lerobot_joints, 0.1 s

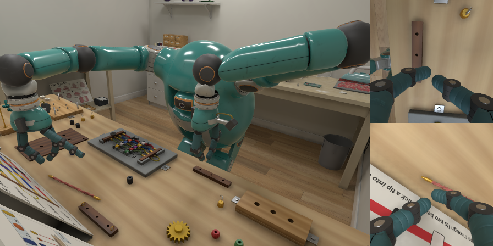R joints 121 35 -76 47 98 -94 -93, 656 -85 76, -5 4 -100, -65 75 7, 48, tips 0 -9 145, 12 8 147, -12 104 128. L joints 151 90 -116 131 -68 77 62, 381 243 93, -7 0 -100, 100 0 -7, 48, tips 0 9 145, 12 -9 146, -12 -103 128. Torso joints 356. Base. Camera 851 517 434, -73 -54 -42, -60 80 4
{"right_j1.pos": 120.9, "right_j2.pos": 35.4, "right_j3.pos": -76.2, "right_j4.pos": 46.6, "right_j5.pos": 97.9, "right_j6.pos": -94.3, "right_j7.pos": -92.9, "right_grip.pos": 38, "right_thumb_x.pos": 0.0, "right_thumb_y.pos": -9.0, "right_thumb_z.pos": 145.4, "right_index_x.pos": 11.5, "right_index_y.pos": 8.1, "right_index_z.pos": 146.8, "right_middle_x.pos": -11.5, "right_middle_y.pos": 103.6, "right_middle_z.pos": 128.2, "left_j1.pos": 151.4, "left_j2.pos": 90.0, "left_j3.pos": -116.1, "left_j4.pos": 130.8, "left_j5.pos": -68.4, "left_j6.pos": 76.6, "left_j7.pos": 61.8, "left_grip.pos": 38, "left_thumb_x.pos": 0.0, "left_thumb_y.pos": 9.2, "left_thumb_z.pos": 145.2, "left_index_x.pos": 11.5, "left_index_y.pos": -8.5, "left_index_z.pos": 146.3, "left_middle_x.pos": -11.5, "left_middle_y.pos": -103.4, "left_middle_z.pos": 128.0, "t1.pos": 356.3, "forward.pos": 0.0, "left.pos": 0.0, "turn_left.pos": 0.0}

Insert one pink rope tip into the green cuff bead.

{"right_j1.pos": 119.7, "right_j2.pos": 35.9, "right_j3.pos": -76.2, "right_j4.pos": 48.2, "right_j5.pos": 97.3, "right_j6.pos": -93.1, "right_j7.pos": -92.1, "right_grip.pos": 38, "right_thumb_x.pos": 0.0, "right_thumb_y.pos": -8.7, "right_thumb_z.pos": 144.6, "right_index_x.pos": 11.5, "right_index_y.pos": 7.8, "right_index_z.pos": 146.6, "right_middle_x.pos": -11.5, "right_middle_y.pos": 103.6, "right_middle_z.pos": 128.3, "left_j1.pos": 151.3, "left_j2.pos": 90.0, "left_j3.pos": -116.1, "left_j4.pos": 130.7, "left_j5.pos": -68.4, "left_j6.pos": 76.6, "left_j7.pos": 61.8, "left_grip.pos": 38, "left_thumb_x.pos": 0.0, "left_thumb_y.pos": 9.1, "left_thumb_z.pos": 145.2, "left_index_x.pos": 11.5, "left_index_y.pos": -8.4, "left_index_z.pos": 146.3, "left_middle_x.pos": -11.5, "left_middle_y.pos": -103.5, "left_middle_z.pos": 127.9, "t1.pos": 356.3, "forward.pos": 0.0, "left.pos": 0.0, "turn_left.pos": 0.0}
